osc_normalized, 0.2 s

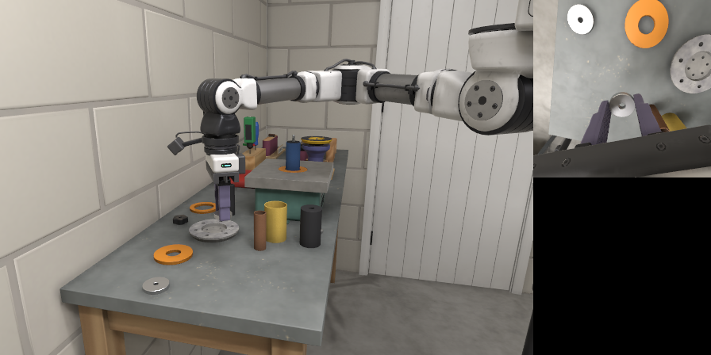R 677 193 122, 1 -1 -100, 79 -62 1, 34. Base. Camera 205 700 377, 56 -78 -26, -81 -58 0

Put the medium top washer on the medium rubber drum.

[0.047, -0.267, 0.100, 0.000, 0.000, 0.000, 0.56, 0.000, 0.000, 0.000]
